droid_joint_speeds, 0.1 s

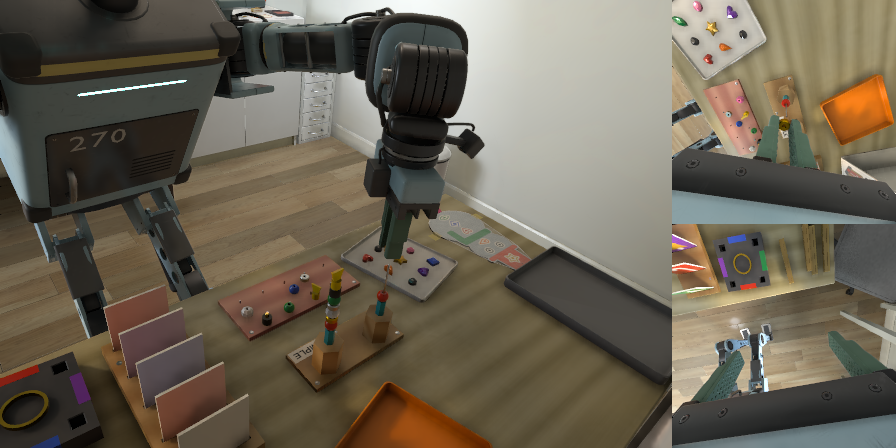R joints 37 117 23 124 128 -95 40, 342 -363 273, 0 0 -100, 0 -100 0, 110. L joints 135 17 -94 62 -79 96 -76, 633 126 169, -1 -1 -100, 86 -52 0, 14. Torso joints 319. Base. Camera 921 -275 507, -58 60 -55, 67 74 9

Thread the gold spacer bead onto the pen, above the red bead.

[-0.01, 0.00, 0.00, 0.00, 0.00, 0.00, 0.00, 0.00, 0.00, -0.01, 0.00, -0.03, 0.00, 0.00, -0.02, 0.89, 0.000, 0.000, 0.000, 0.00]
